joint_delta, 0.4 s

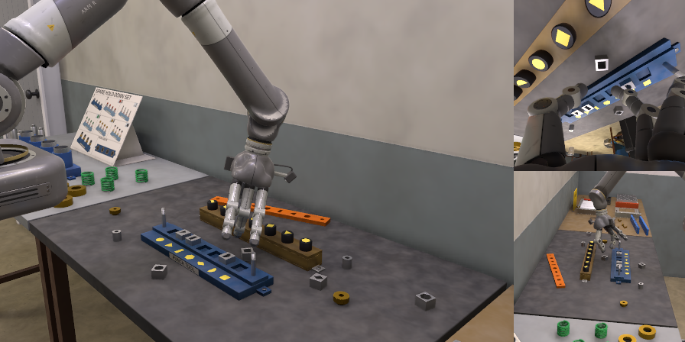R joints 6 46 -14 101 1 58 88, 530 -127 937, -23 11 -97, -67 -74 7, 42, tips 0 -34 176, 30 123 159, 0 32 178, -30 125 157. Torso joints 879. Camera -182 -915 1382, 67 69 -29, 71 -70 0

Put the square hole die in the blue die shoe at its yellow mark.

R521543510444460536431499t500500500i500502499m500500500r500500501
